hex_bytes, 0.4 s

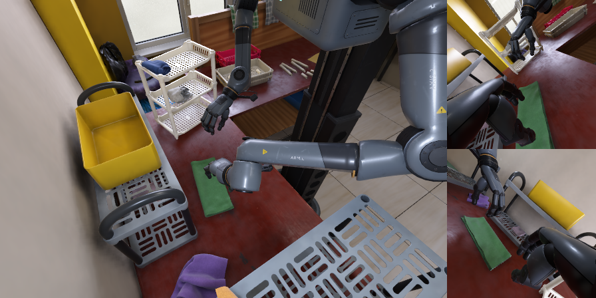R -50 612 646, -23 95 -21, -68 -31 -67, 30, tips 17 23 124, 26 70 125, 6 70 124, -15 70 121. L -17 633 415, -6 99 9, 58 11 -81, 62, tips 17 -8 123, 27 -86 125, 6 -86 125, -16 -86 121. Base. Camera 743, -2 75 66, 100 3 0

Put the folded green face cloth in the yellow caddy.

800800800800800800AF48008008008008008008008008008008008007A46899347A28329D05A5800800800800800800800800800800800800800800800
